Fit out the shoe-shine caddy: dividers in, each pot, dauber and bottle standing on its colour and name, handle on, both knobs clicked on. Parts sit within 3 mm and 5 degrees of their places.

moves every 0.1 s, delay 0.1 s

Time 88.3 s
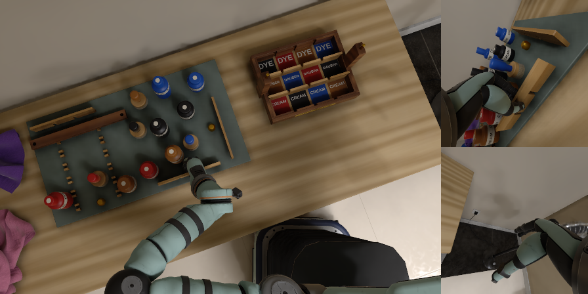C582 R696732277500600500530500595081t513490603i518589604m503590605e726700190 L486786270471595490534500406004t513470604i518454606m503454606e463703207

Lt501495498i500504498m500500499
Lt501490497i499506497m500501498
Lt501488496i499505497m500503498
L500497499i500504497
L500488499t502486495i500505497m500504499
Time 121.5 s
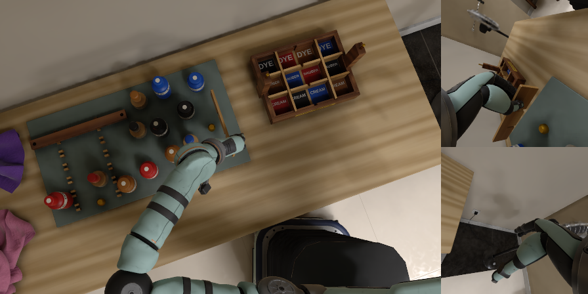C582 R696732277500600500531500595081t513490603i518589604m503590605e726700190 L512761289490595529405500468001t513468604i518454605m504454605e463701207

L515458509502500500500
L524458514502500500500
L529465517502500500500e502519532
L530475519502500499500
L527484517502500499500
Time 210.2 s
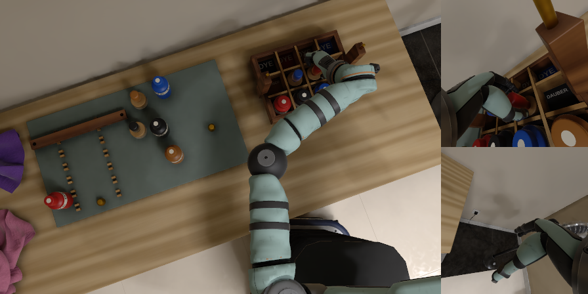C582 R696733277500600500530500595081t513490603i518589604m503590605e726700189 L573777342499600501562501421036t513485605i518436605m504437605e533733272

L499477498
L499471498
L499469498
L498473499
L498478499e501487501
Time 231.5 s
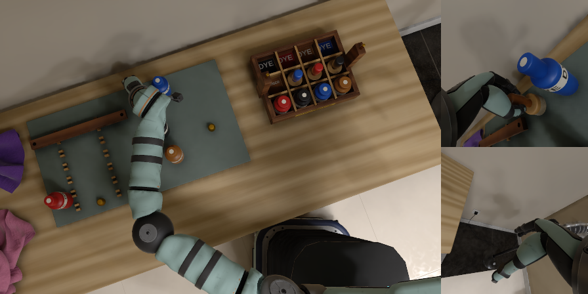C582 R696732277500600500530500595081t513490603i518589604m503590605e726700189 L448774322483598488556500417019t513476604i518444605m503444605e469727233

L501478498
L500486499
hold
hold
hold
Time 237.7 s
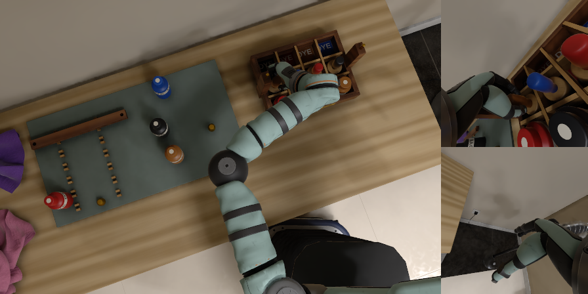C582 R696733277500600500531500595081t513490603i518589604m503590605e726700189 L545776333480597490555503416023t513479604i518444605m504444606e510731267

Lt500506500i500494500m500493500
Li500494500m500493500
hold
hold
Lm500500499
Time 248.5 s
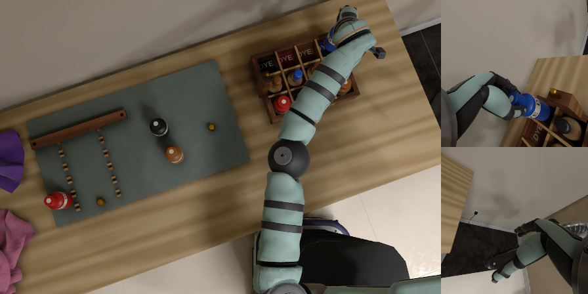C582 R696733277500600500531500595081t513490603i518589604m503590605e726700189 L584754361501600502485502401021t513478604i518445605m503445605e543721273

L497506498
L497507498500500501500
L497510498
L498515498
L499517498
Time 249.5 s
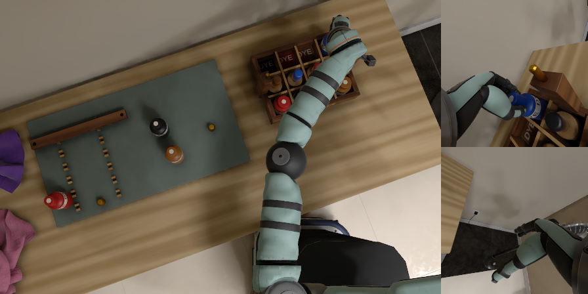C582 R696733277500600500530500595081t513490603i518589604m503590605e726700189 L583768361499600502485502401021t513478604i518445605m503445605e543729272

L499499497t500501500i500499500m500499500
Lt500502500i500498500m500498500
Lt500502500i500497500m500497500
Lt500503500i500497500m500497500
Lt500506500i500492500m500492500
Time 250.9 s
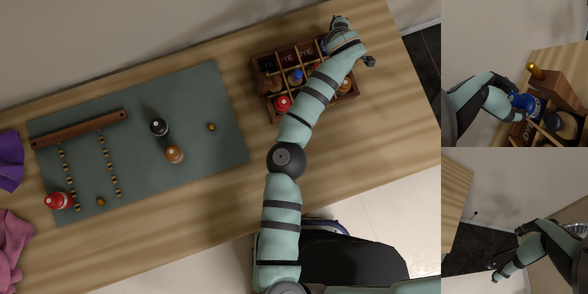C582 R696733277500600500530500595081t513490603i518589604m503590605e726700189 L583768361499600502485502401038t512486604i518435605m503436605e543729272

hold
hold
hold
L499488498
L499478498
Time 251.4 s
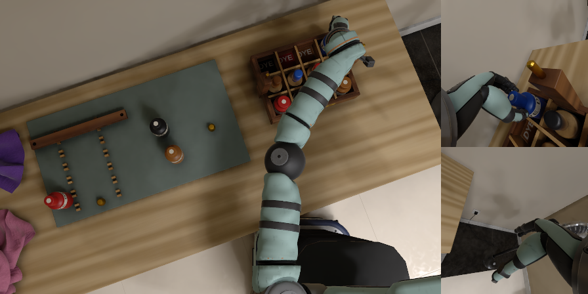C582 R696733277500600500530500595081t513490603i518589604m503590605e726700189 L583768360499600502485502401038t512486604i518435605m503436605e542728272

L499476498
L499477497
L497476496500499501500
L494474495500497500500t500501500i499499500m500499500e495485500
L485473488500496500500e478491501
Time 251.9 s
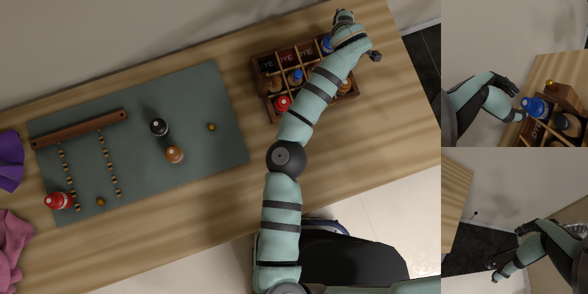C582 R696733277500600500530500595081t513490603i518589604m503590605e726700189 L582755360499600502486502401038t512486604i518435605m503436605e541722273

L474473481500494500500
L465479474500493499500
L458485470500491499500
L456490468499490500500
L456491467499490500500
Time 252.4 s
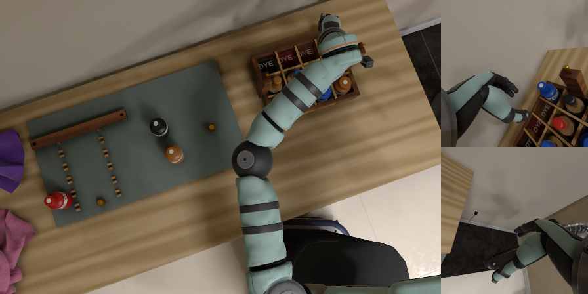C582 R696733277500600500530500595081t513490603i518589604m503590605e726700189 L566744348499600503500503400040t512487604i517434605m503435605e515724270

L456492468499489500500
L456494468499488500500
L455496468498487500500
L455497468498487500500
L455498468499487499500
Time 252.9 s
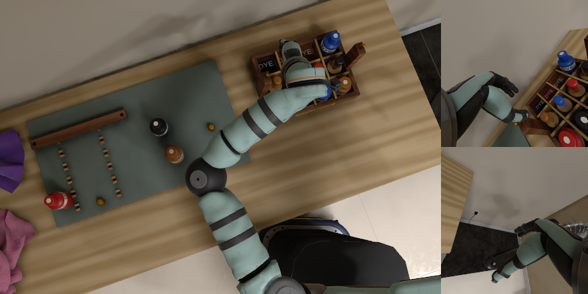C582 R696733277500600500530500595081t513490603i518589604m503590605e726700189 L542742331499600502522503402040t512487604i517434605m503435605e492722259

L455499468499487499500
L456500468499487500500
L456502468499487500500
L455503468499487500500
L456504468499487500500
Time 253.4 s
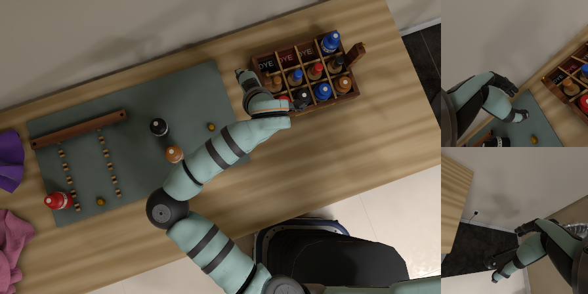C582 R696733277500600500530500595081t513490603i518589604m503590605e726700189 L518743314499600502544502410040t512487604i517434605m503435605e473716240

L456505468499487500500
L456505468499488499500
L456505468499488500500
L456504468499489500500
L457504469499490500500
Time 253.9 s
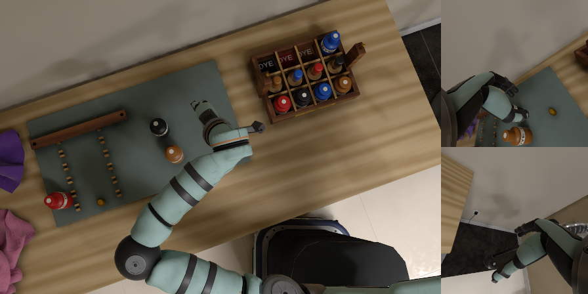C582 R696732277500600500530500595081t513490603i518589604m503590605e726700190 L494746297499600501564501423040t512487604i517434605m503435605e464704215

L459505470499491500500
L464510473500493500500
L471514479500494500500
L483517487499496500500
L492519494499498500500
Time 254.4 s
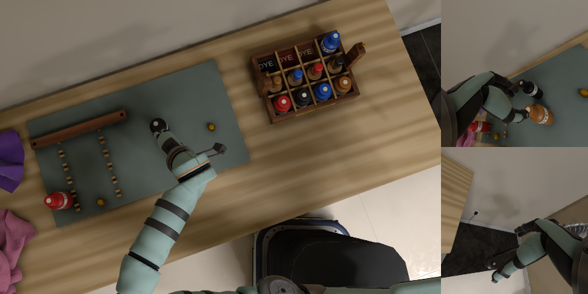C582 R696732276500600500531500595081t513490603i518589604m503590605e726700190 L475752283500600501574501433040t512487604i517434605m503435605e466690198

L497518498500499500500
L500513499
L500506499
hold
hold
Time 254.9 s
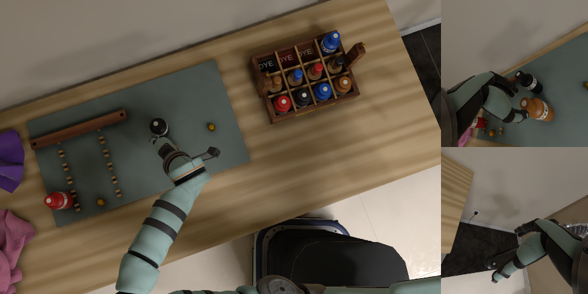C582 R696732277500600500530500595081t513490603i518589604m503590605e726700190 L474760282500600500575500434040t512487604i517434605m503435605e466692200

L501499499
hold
hold
L501504499500499500500
L502510500
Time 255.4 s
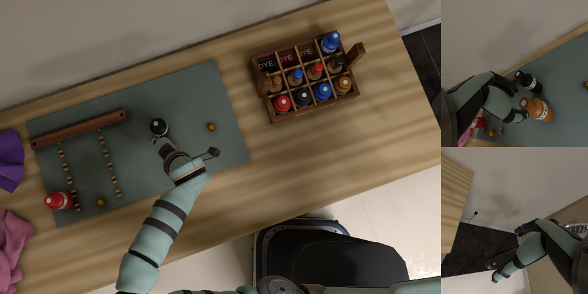C582 R696732277500600500530500595081t513490603i518589604m503590605e726700190 L474760282500600500575500434040t512487604i517434605m503435605e465693200

L501513500
L500514499t501497500i500503500m500502500
L500513499i500502500m500501500
L500510499t501493500i500504500m500502500
L500505499t500500501i500501500m500500501
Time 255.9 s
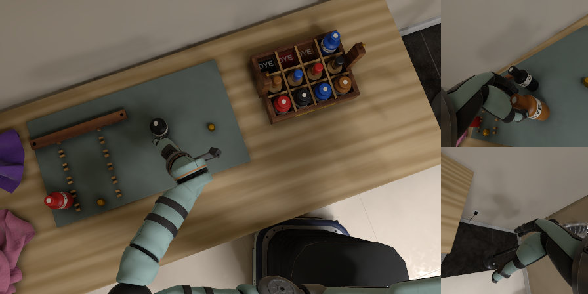C582 R696732277500600500530500595081t513490603i518589604m503590605e726700190 L474768283500600500576500434036t513485604i517436605m503436605e464696203

Lt500496500i500503500m500502500
Lt500501500i501500500
Lt500497500i500503500m500503500
Lt500496500i500505500m500505500
Lm500505500
Lt500495500i500505500m500505500
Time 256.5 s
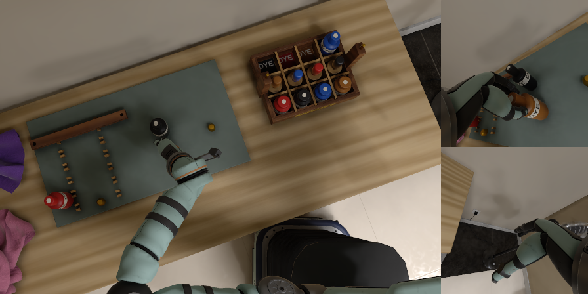C582 R696732277500600500531500595081t513490603i518589604m503590605e726700190 L475769283500600500576500434026t513480605i518442605m503440605e464697203

Lt500495500i500505500m500505500
Lt500501500i500503500m500505500
Lt500499500i500501500m500501500
Lt500494498i500503499m500501499
Lt500488497i500505498m500501499
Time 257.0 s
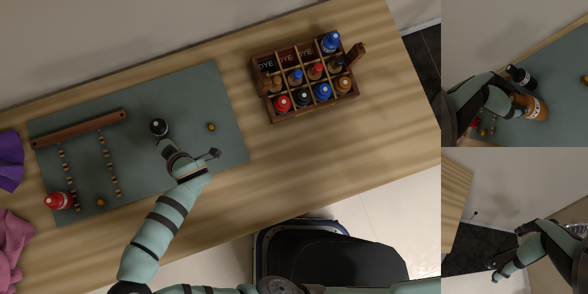C582 R696732277500600500530500595081t513490603i518589604m503590605e726700190 L474769283500600500576500434022t513479605i518445606m503445606e464696203

Lt500491498
L500497499m500503499
L500488499
L500478499t501492498
L501475498i500505499
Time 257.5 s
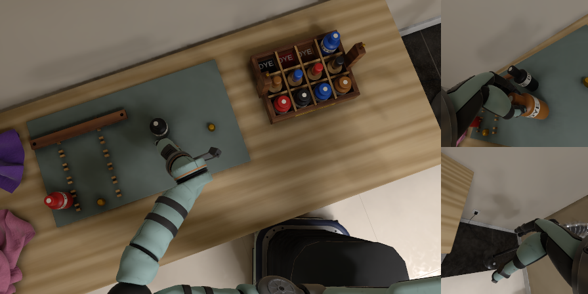C582 R696732277500600500530500595081t513490603i518589604m503590605e726700190 L474765283500600500576500434020t513477604i518445605m503444605e465694202

L501477499t501491498i500506499
L500486499
hold
hold
hold
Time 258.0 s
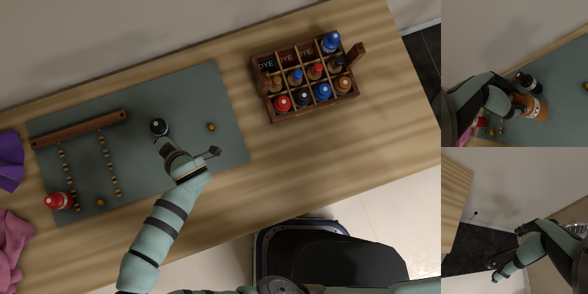C582 R696733277500600500531500595081t513490603i518589604m503590605e726700190 L475759283500600500576500434020t513477604i518445605m503444605e466692200

hold
hold
L501498499
L501498500
L501499500
hold
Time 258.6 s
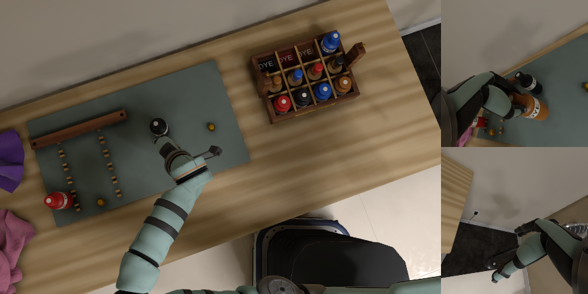C582 R696732277500600500531500595081t513490603i518589604m503590605e726700190 L475759283500600500576500434020t513477604i518445605m503444605e465693200

hold
hold
L507496507
L514495518500501500500
L521495530500503500500
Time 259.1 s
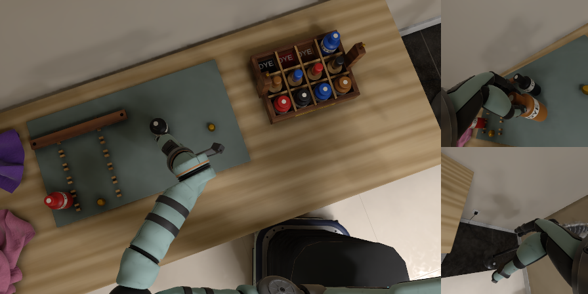C582 R696732276500600500531500595081t513490603i518589604m503590605e726700190 L478758287500600500575500434020t513477604i518445606m503444605e464697205

L528495537500504500500
L531493541501504500500e505540550
L532492543501504500500e514532553
L533492543501505501500
L534493542501506501500
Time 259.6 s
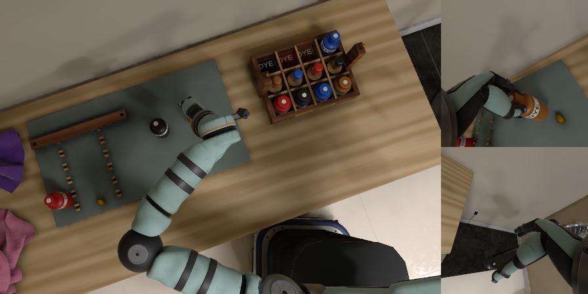C582 R696732277500600500530500595081t513490603i518589604m503590605e726700190 L494755310500600500570500428020t513477604i518445606m503444605e468717231

L534493542501506500500
L533493542501506500500
L535493541501506500500t502492498i499506498
L537493539502506500500
L539492536502506500500
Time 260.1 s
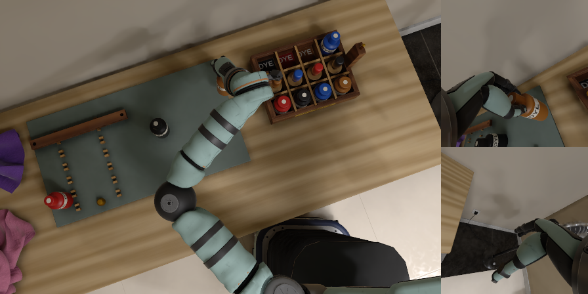C582 R696733277500600500531500595081t513490603i518589604m503590605e726700189 L514753334500600500561500421020t514477604i518445605m503445605e486724254

L540492534501506500500
L543493530501506500500
L546493526502506500500
L548493521502506500500
L550493516502506500500
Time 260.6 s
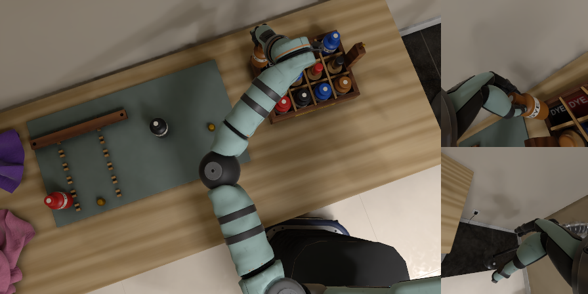C582 R696733277500600500531500595081t513490603i518589604m503590605e726700189 L539749350499600500552500414020t514477604i518445605m503445605e510722268

L552493512501505500500
L551493509501504500500
L547495507501504500500
L539497505501503500500
L525504503501502500500
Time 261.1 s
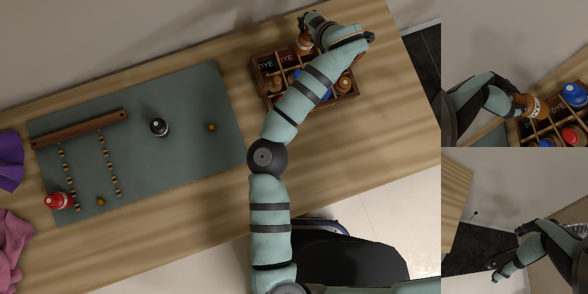C582 R697733277500600500531500595081t513490603i518589604m503590605e726700189 L566747356499600500545501411020t514477604i518445605m503445605e535718273

L512511501501502499500
L504514499t499491498
L500513498
L498506498
L499500498
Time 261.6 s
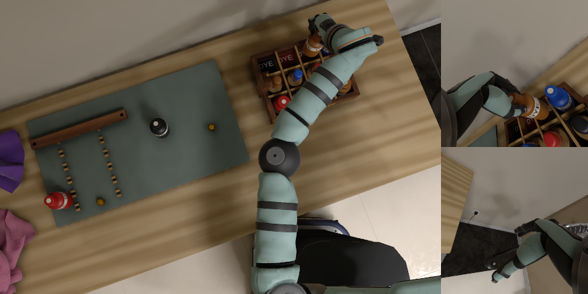C582 R696733277500600500530500595081t513490603i518589604m503590605e726700189 L570754356499600501543501410020t513477604i518445605m503445605e538721273

hold
hold
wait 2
L497498498
hold
hold
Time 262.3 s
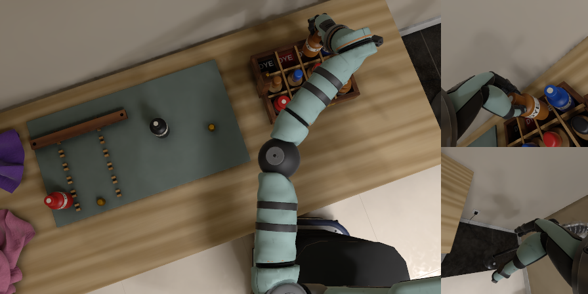C582 R696733277500600500530500595081t513490603i518589604m503590605e726700189 L569754356499600501543501410020t513477604i518445605m503445605e537721273

hold
L498502498
L498508498
L498512498499500501500
L499515498
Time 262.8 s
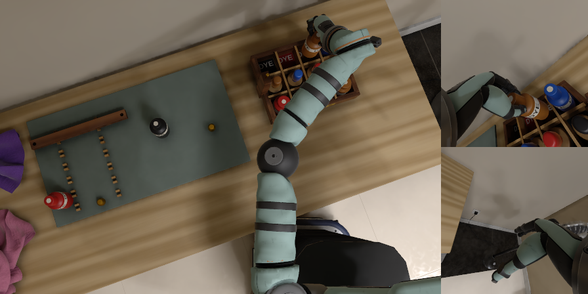C582 R696733277500600500531500595081t513490603i518589604m503590605e726700189 L569757356499600501543501410020t513477604i518445605m503445605e537723273

L500518498
L499520498
L498517498
L499510498t501493499i499504499
L499504498t500498500i500501500m500501500
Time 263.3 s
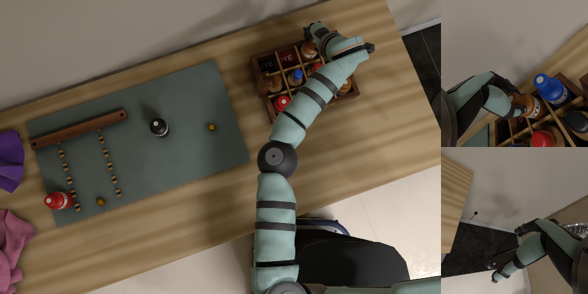C582 R696733277500600500530500595081t513490603i518589604m503590605e726700189 L569767356498600500543501410020t513477604i518445605m503445605e538728272

Lt500501500i500499500m500499500
Lt500501500i500499500m500498500
Lt500502500i500498500m500498500
Lt500502500i500498500m500497500
Lt500505500i500494500m500494500
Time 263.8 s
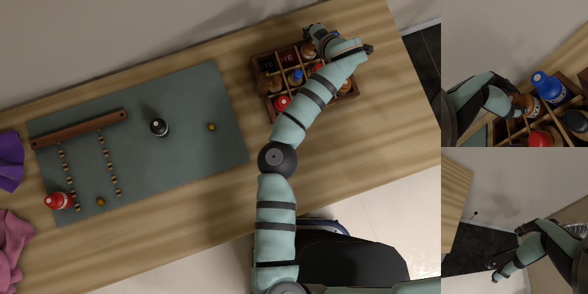C582 R696733277500600500531500595081t513490603i518589604m503590605e726700189 L569768356498600500543501410024t513479605i518443605m503443605e538728272

Lt500506500i500493500m500493500
hold
hold
hold
hold
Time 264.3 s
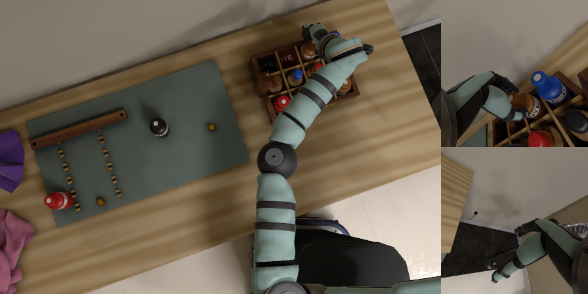C582 R696733277500600500531500595081t513490603i518589604m503590605e726700189 L569768356498600500543501410038t513485605i518436605m503435605e538728272

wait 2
L499488498
L499477498
L499473497e500485502
L498474497e501485502
L498476498
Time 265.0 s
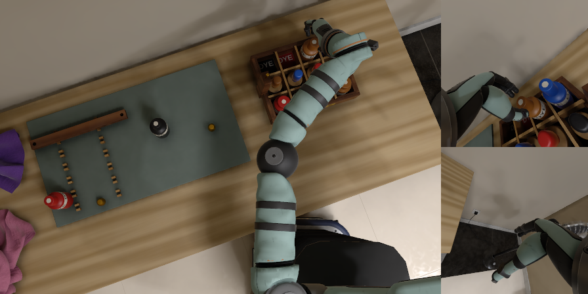C582 R696733277500600500530500595081t513490603i518589604m503590605e726700189 L569758356499600500543501410038t513486605i518436605m503435605e537723273

L496476497t500502500i500499500m500499500
L490472493
L482467490
L476473486500501499500
L473483484
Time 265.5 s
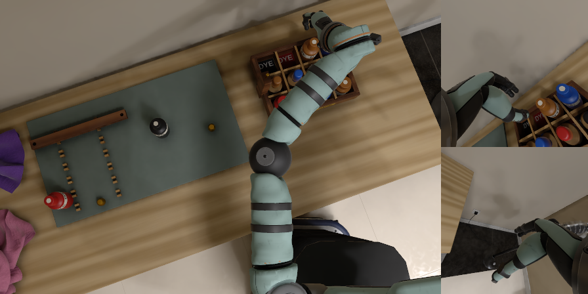C582 R696733277500600500530500595081t513490603i518589604m503590605e726700189 L563744352499600501543501410040t513487605i518435605m503434605e528718273

L477491487
L481496490
L477497487500501500500
L469498482e464501490
L460498478499502500500e459502486
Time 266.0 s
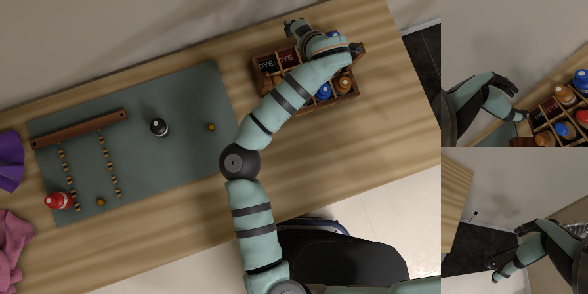C582 R697733277499600500530501595081t513490603i518589604m503590605e726700189 L549741345499600501541502409040t513487605i518435605m503434605e511720269

L454499475
L452502474499502500500
L452504474
L452506475500502499500
L452507475
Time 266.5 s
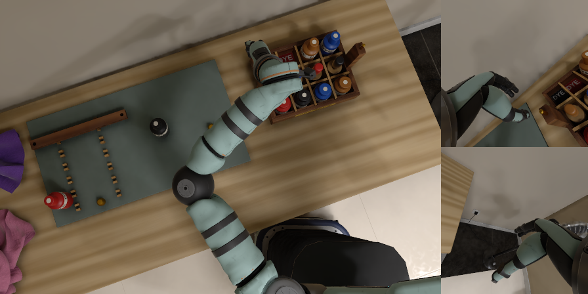C582 R696733277500600500530500595081t513490603i518589604m503590605e726700189 L524743332500600501538501407040t513487605i518435605m503434605e487722255

L453508474499502500500
L453510474499502500500
L454511475499502500500
L454512475
L454512475500501500500
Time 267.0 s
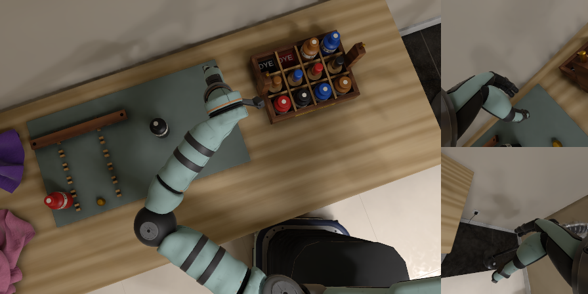C582 R696732277500600500530500595081t513490603i518589604m503590605e726700189 L498750318500600501535501406040t513487605i518435605m503434605e469721233

L455512475500502500500
L455513475
L455513476499501500500
L457511477
L462510478500501500500
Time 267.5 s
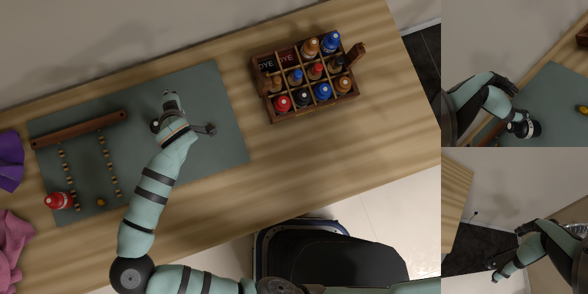C582 R696732277500600500530500595081t513490603i518589604m503590605e726700190 L473757305500600500532500405040t513487605i518435605m503434605e462710211

L471507483
L480504489
L490502494
hold
hold
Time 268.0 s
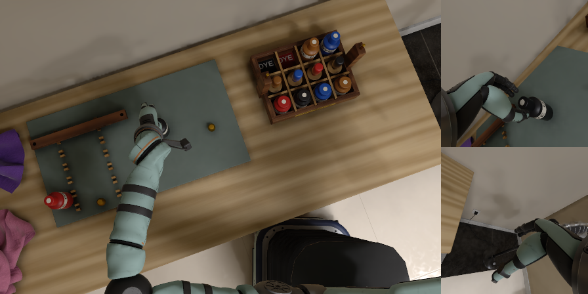C582 R696733277500600500531500595081t513490603i518589604m503590605e726700190 L464760300500600500531500405040t513487605i518435605m503434605e463701205

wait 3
L501498499
L502499499
hold
hold
L500503499500501499500
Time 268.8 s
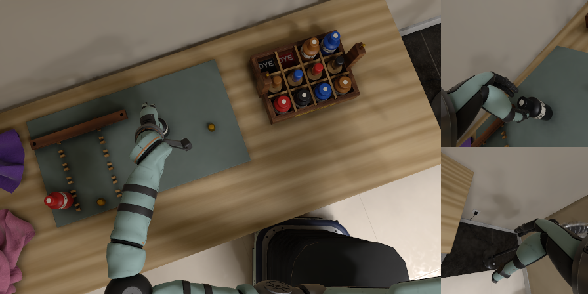C582 R696732277500600500530500595081t513490603i518589604m503590605e726700190 L464761300500600500532500405040t513487605i518435605m503434605e463701206

L500509500
L499512500
L499512499t500496500i500503500m500503500
L500511498m500502500
L501509498t501491498i500505499m500503499
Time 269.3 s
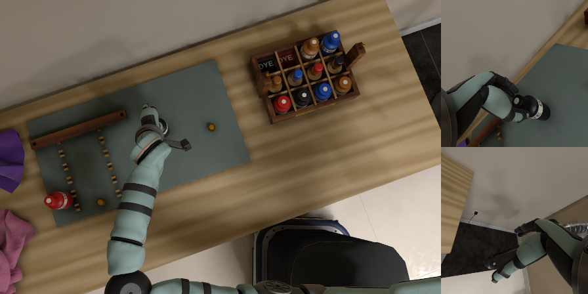C582 R696732277500600500530500595081t513490603i518589604m503590605e726700190 L464766301501600500531500405038t513486605i518436605m503436605e462705206

L501504499t500498500i500502500m500501500
Li501500500m500501500
Li500499500
Lt500498500i500503500m500503500
Lt500495500i500505500m500505500
L500499499t500494500m500505500
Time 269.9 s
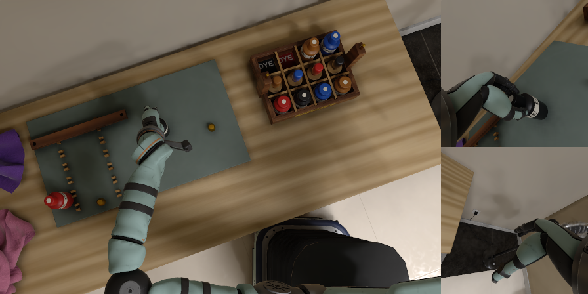C582 R696732277500600500531500595081t513490603i518589604m503590605e726700190 L464769301501600500531500405030t513482605i518440605m503439605e462706207

Lt500495500i500505500m500505500
Lt500495500i500505500m500505500
Lt500501500i500501500m500505500
Lt500497499i500502500m500501500
Lt500492498i499504499m501501499
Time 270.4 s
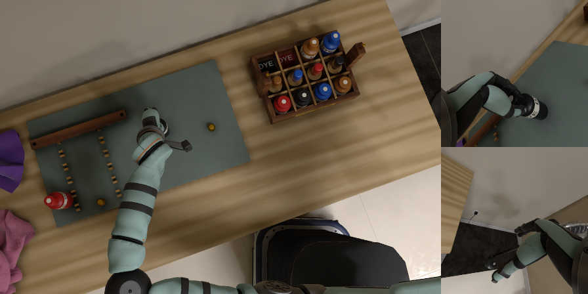C582 R696732277500600500531500595081t513490603i518589604m503590605e726700190 L464769301501600500531500405022t513479605i518444606m503445606e462706207

L500497498t500491498
L500488499m500502499
L500478499i500504499m500503499
L500474498
L501477498i500505499
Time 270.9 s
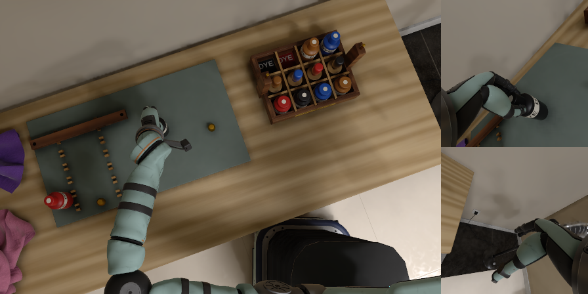C582 R696732277500600500530500595081t513490603i518589604m503590605e726700190 L464763301501600500531500405021t513477605i518444606m503444605e463702206

L500486499t501492498
L500494499t501491498i500506498m500504499
hold
hold
L508498505
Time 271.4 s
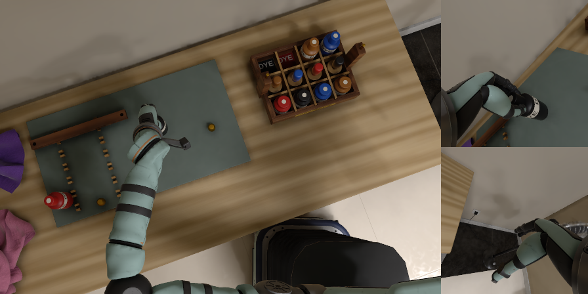C582 R696732277500600500531500595081t513490603i518589604m503590605e726700190 L464759301501600500531500405020t513477605i518445605m503444605e463700205

L517497513
L526496522500501500500
L533495529
L537495533501501500500
L540494533501502500500
